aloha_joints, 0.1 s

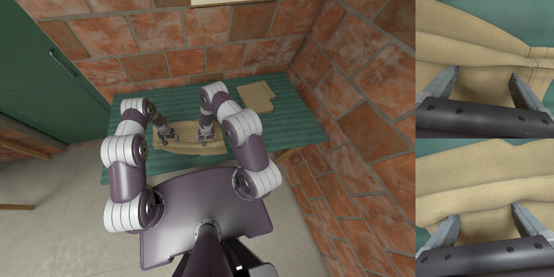R joints -13 56 30 85 -2 8 24, 424 -107 798, 1 0 -100, 16 99 0, 92. L joints -8 62 25 73 -1 19 -7, 487 132 800, 1 0 -100, 27 96 1, 92. Torso joints 797. Base. Camera 6 -15 1653, 45 -11 -89, -24 -97 0
[-0.135, 1.090, 0.428, 1.276, -0.012, 0.332, -0.131, 0.98, -0.224, 0.976, 0.530, 1.478, -0.033, 0.145, 0.421, 0.98, 0.797, 0.000, 0.000, 0.000]

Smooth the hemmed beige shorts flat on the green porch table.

[-0.130, 1.067, 0.452, 1.312, -0.014, 0.299, -0.135, 0.98, -0.236, 0.957, 0.550, 1.508, -0.037, 0.117, 0.437, 0.98, 0.797, 0.000, 0.000, 0.000]
